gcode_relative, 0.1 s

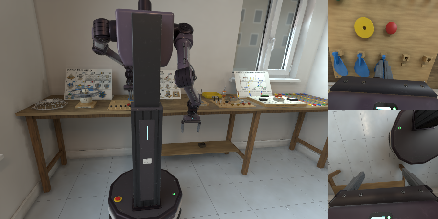R 118 -337 642, 0 0 -100, 0 100 0, 110. L 504 109 792, -5 0 -100, 1 100 0, 3. Base. Camera -987 46 1184, 94 -15 -31, -15 -99 3

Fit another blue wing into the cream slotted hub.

T2 G91 G1 X0.0 Y0.0 Z0.0 A0.0 B0.0 C0.0 S0.0
